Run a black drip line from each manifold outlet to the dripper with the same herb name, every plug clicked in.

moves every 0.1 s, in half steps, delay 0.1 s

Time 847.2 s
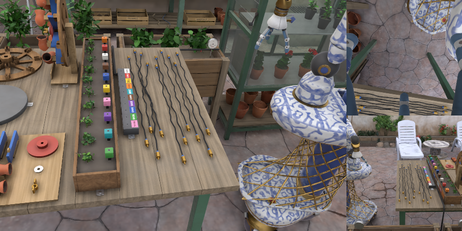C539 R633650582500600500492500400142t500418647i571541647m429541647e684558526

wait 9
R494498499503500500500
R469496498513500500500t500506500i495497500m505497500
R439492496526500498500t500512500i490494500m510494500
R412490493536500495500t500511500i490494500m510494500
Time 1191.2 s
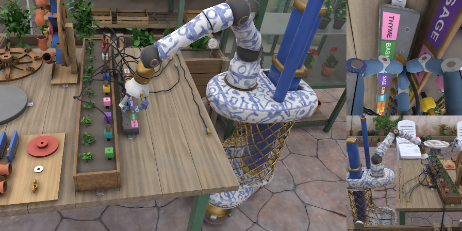C539 R475681479469595504406469512009t500489631i511506632m488505633e563586500

R494508499502500523500
R496508501505500526500
R497508500504500525500
R499506498501500514500
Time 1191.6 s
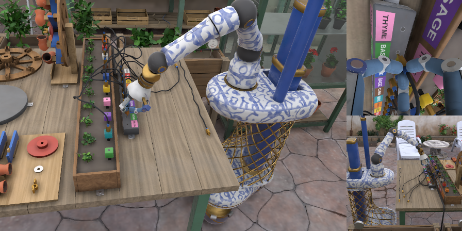C539 R473683479455589506412454512009t500489631i511506632m488505633e567586497

hold
hold
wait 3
R501500502
R501502502501500502500
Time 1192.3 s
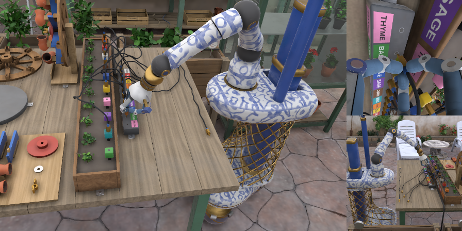C539 R473684478451587506414451512009t500489631i511506632m488505633e570586495

R500504500
R500504500
R498504501
R500506500
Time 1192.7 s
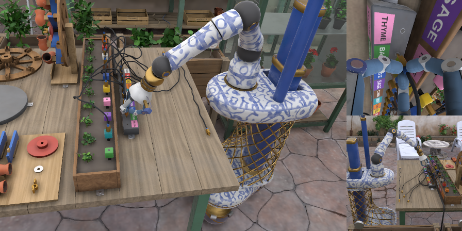C539 R473684479451587506414450512009t500489631i511506632m488505633e570587494

R500506500
R501506502
R501506502
R500508500
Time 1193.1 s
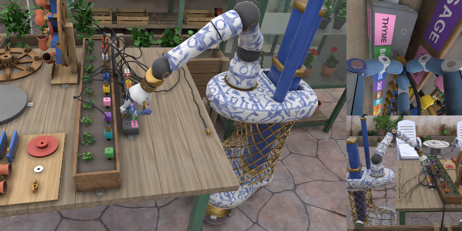C539 R473685479451587506414450512009t500489631i511506632m488506633e570587494

R500508500
R500498500
hold
hold
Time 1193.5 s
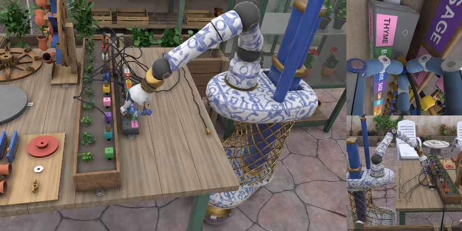C539 R473686479451587506414450512009t500489631i511505632m488506633e570587494

R498500501
hold
hold
hold
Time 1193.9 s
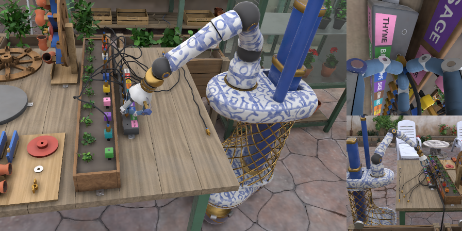C539 R473685479451587506414450512009t500489631i512505632m488506633e570587494

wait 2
R500508500
R500516500t500509495i483492487m518491486
R500520500t500512492i479490482m521489481
R500522500
